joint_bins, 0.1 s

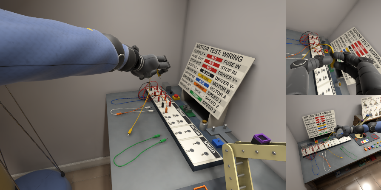R joints 46 65 -68 110 -9 -12 122, 854 -270 318, 74 53 -41, 67 -50 56, 0, tips 0 -13 159, 15 7 160, -15 12 161. Torso joints 934. Base. Camera 543 -840 538, 34 81 -47, 92 -39 0

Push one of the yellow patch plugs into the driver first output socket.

123 120 127 114 140 139 132 0 128 128 128 128 128 128 128 128 128 128 128 128 128
